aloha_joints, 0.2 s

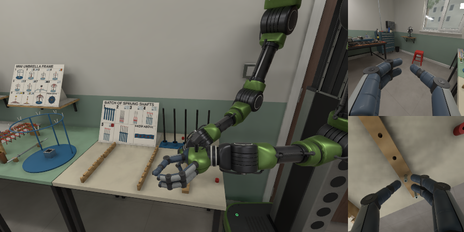R joints -38 18 61 -41 -71 -96, 517 35 771, 0 -1 -100, -82 57 0, 20, tips 0 -19 145, 12 18 147, -12 17 146. L joints 12 -13 109 66 -25 26, 604 332 1045, 87 49 -8, 49 -87 -3, 16, tips 0 17 146, 12 -16 147, -12 -16 146. Torso joints 699. Base. Camera 562 679 1364, 1 -92 -40, -100 -1 -2
[0.213, -0.218, 1.897, 1.146, -0.442, 0.462, 0.13, 0.000, 0.017, 0.146, 0.012, -0.016, 0.147, -0.012, -0.016, 0.146, -0.665, 0.313, 1.071, -0.709, -1.240, -1.683, 0.16, 0.000, -0.019, 0.145, 0.012, 0.018, 0.147, -0.012, 0.017, 0.146, 0.699, 0.000, 0.000, 0.000]

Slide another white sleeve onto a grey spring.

[0.213, -0.219, 1.897, 1.147, -0.442, 0.461, 0.13, 0.000, 0.017, 0.146, 0.012, -0.016, 0.147, -0.012, -0.015, 0.146, -0.665, 0.315, 1.052, -0.714, -1.224, -1.669, 0.16, 0.000, -0.020, 0.146, 0.012, 0.018, 0.146, -0.012, 0.017, 0.146, 0.699, 0.000, 0.000, 0.000]
